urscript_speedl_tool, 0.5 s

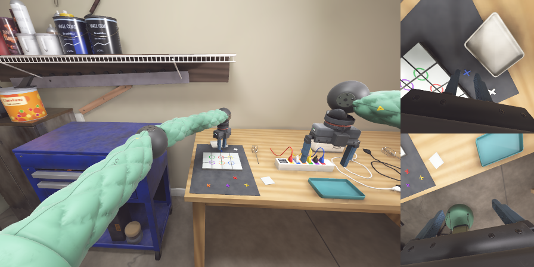R 404 313 454, 0 100 0, 98 0 -18, 110. L 132 517 903, 0 100 1, 78 0 63, 32. Camera 549, 0 42 91, 100 0 0

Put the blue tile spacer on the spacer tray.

speedl(in_tool([0.001, 0.000, 0.000, 0.00, 0.00, 0.00]), a=5) # right
rq_move(0) # right
speedl(in_tool([-0.004, 0.000, 0.035, 0.00, -0.02, 0.02]), a=5) # left
rq_move(187) # left
